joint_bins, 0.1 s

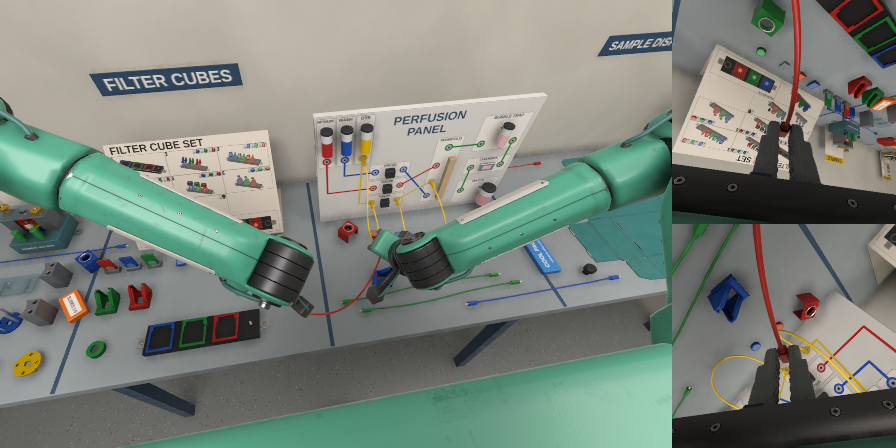R joints 89 45 -127 131 -161 69 -29, 498 -184 182, 63 5 -77, 48 76 44, 10. L joints 96 15 -119 128 -127 104 -32, 473 102 260, 61 38 -70, -52 86 1, 10. Torso joints 776. Base. Camera 131 -13 761, 62 -10 -78, -17 -99 0

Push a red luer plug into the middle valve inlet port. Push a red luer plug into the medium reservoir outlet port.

126 131 130 128 127 127 126 1 129 128 129 128 129 128 127 1 127 128 128 128
